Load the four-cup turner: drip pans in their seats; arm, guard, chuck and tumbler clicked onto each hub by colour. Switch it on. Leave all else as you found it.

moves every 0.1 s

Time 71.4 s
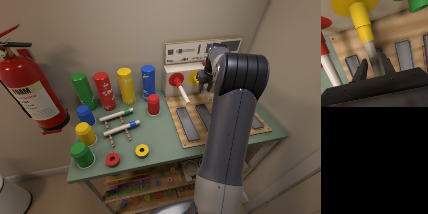C544 R555632410497599516598500521038e542550320 E488544

R500492495501501501500
R498485491501503501500
R492477487500506501500
R481473483499510501500
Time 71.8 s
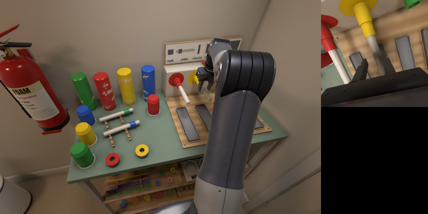C544 R554626406496599516599501517038e540547316 E488544

R467476480497515502500
R456483479496519503500
R450491479497520503500
R449497479497520502500
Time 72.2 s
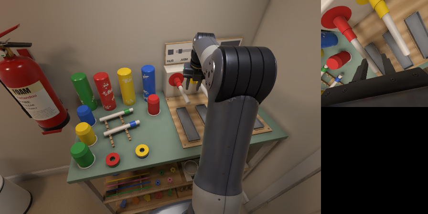C544 R534618397497599513599504487038e533541308 E488544

R448502480497519502500
R446505481497518502500
R446508481497518502500
R446510481497518502500
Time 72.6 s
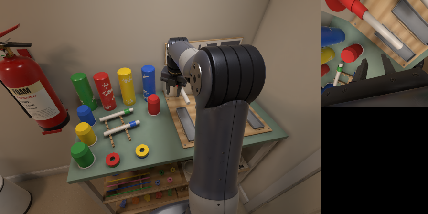C544 R511621389499600509592505460038e525539303 E488544

R447512481497518502500
R446513480498517502500
R447514480498517502500
R446515481497517502500
